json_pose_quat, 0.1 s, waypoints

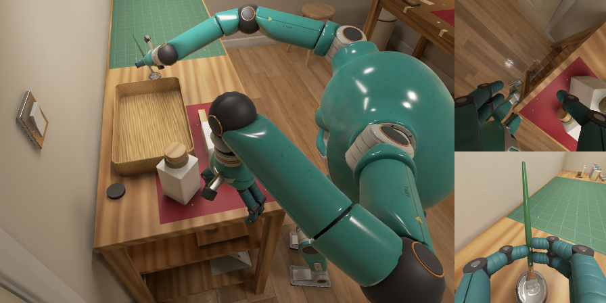R 821 -362 898, 62 -61 -49, -66 -74 9, 2, tips 0 -11 129, 12 8 131, -12 9 130. L 390 353 1016, 0 0 -100, 87 -49 0, 85, tips 0 52 145, 12 -50 146, -12 -51 147. Base. Camera 359 691 1542, 8 -67 -74, -99 -12 0
{"right": {"position": [0.821, -0.362, 0.898], "rotation": [0.215, 0.814, -0.285, 0.459], "gripper": 0.002, "thumb": [0.000, -0.011, 0.129], "index": [0.012, 0.008, 0.131], "middle": [-0.012, 0.009, 0.130]}, "left": {"position": [0.390, 0.353, 1.016], "rotation": [0.001, -0.864, -0.503, 0.002], "gripper": 0.085, "thumb": [0.000, 0.052, 0.145], "index": [0.012, -0.050, 0.146], "middle": [-0.012, -0.051, 0.147]}, "base": [0.000, 0.000, 0.000]}

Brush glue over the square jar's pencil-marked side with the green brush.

{"right": {"position": [0.829, -0.369, 0.911], "rotation": [0.215, 0.814, -0.285, 0.458], "gripper": 0.001, "thumb": [0.000, 0.004, 0.119], "index": [0.012, -0.006, 0.122], "middle": [-0.012, -0.003, 0.124]}, "left": {"position": [0.391, 0.353, 1.017], "index": [0.012, -0.051, 0.146], "middle": [-0.012, -0.051, 0.146]}}
